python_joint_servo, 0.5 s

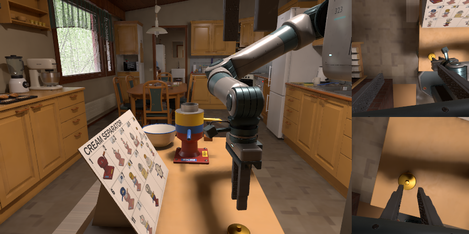R joints 64 -3 -94 85 -116 86 -89, 482 151 96, -1 -1 -100, -1 -100 1, 34. L joints 105 54 -84 107 -76 105 -125, 554 322 493, 0 0 -100, 0 -100 0, 128. Torso joints 813. Base. Camera 674 667 449, -5 -97 -24, -100 6 -1
right.servo_j([1.111, -0.053, -1.641, 1.486, -2.024, 1.497, -1.560])
right.gripper.move(0.034)
left.servo_j([1.826, 0.942, -1.458, 1.868, -1.331, 1.829, -2.176])
left.gripper.move(0.128)
torso.move(0.813)
base.move(0.000, 0.000, 0.000)

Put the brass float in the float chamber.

right.servo_j([1.074, -0.081, -1.652, 1.427, -2.063, 1.466, -1.579])
